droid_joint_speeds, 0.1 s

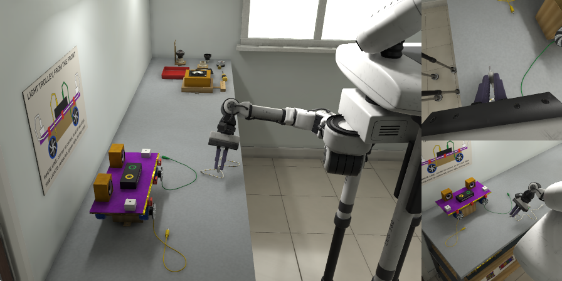R joints 107 79 -84 105 -63 86 -85, 573 -275 87, 22 57 -79, 97 -16 15, 10. Torso joints 641. Base. Camera 724 983 868, -8 -88 -47, -100 8 2

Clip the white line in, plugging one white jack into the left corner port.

[-0.45, -0.03, 0.17, -1.11, 0.08, 0.18, -0.63, 1.00, 0.000, 0.000, 0.000, 0.00]
